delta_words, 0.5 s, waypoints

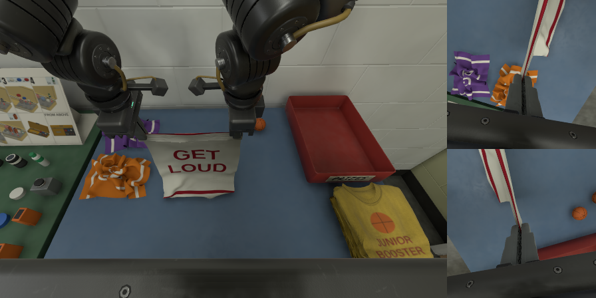R 33 341 295, 0 99 15, -3 -15 99, 3. L -199 340 289, 0 99 16, 3 16 -99, 2. Base. Head 0 54. Camera 1429, 0 81 58, 100 0 0

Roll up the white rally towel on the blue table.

R down 57 away 55 tipaway 6 open 2 L left 2 down 58 away 55 tipaway 6 close 2 B500500500 E500500
